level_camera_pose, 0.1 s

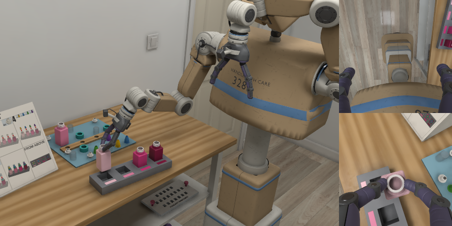R -203 816 1350, -52 84 -17, -32 0 95, 22, tips 0 -20 146, 0 20 146. L 229 464 1173, 0 100 0, -72 0 70, 126, tips 0 75 146, 0 -74 147. Base. Camera 973, 3 44 90, 100 -7 0
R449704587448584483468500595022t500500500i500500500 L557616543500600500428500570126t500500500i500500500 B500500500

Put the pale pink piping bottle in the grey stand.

R452704579449584482466500594008t500510497i500484494
